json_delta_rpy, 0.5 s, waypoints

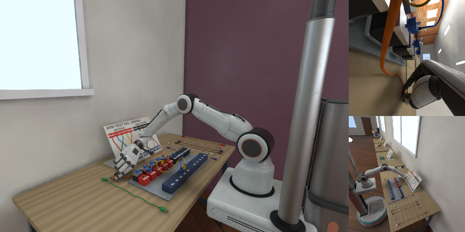R 734 140 17, 46 54 -70, -69 71 10, 3, tips 16 49 177, 22 84 180, 9 62 105, -14 57 94, -30 56 84. Base. Camera 6 700 533, 52 -83 -19, -85 -53 2

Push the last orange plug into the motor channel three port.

{"arm": {"position": {"x": -0.5, "y": 2.9, "z": -6.3}, "rotation": {"roll": -0.3, "pitch": 0.5, "yaw": 0.0}, "grip": 0.00, "thumb": {"thumb_x": 6.1, "thumb_y": 18.9, "thumb_z": -6.2}, "index": {"index_x": 4.1, "index_y": -22.4, "index_z": -8.5}, "middle": {"middle_x": 0.1, "middle_y": -0.3, "middle_z": -8.5}, "ring": {"ring_x": 0.1, "ring_y": 0.3, "ring_z": -7.2}, "little": {"little_x": 1.1, "little_y": 1.2, "little_z": -6.3}}, "base": {"forward": 0.4, "left": 0.7, "turn_left": 0.0}}
